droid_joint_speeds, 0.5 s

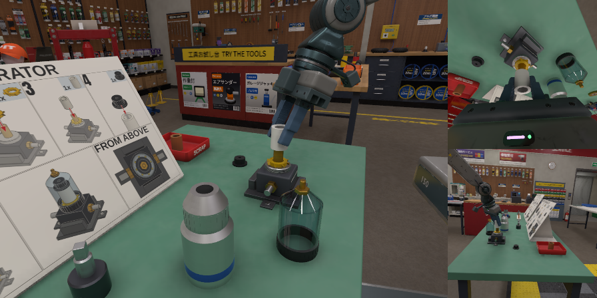R joints 33 13 47 123 -3 24 -17, 521 109 921, 37 22 -91, -52 86 0, 30. Torso joints 411. Camera 518 579 1085, 21 -90 -38, -98 -22 -3

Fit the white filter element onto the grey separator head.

[-0.05, 0.04, -0.05, 0.04, -0.05, -0.07, 0.04, 0.81, 0.000]
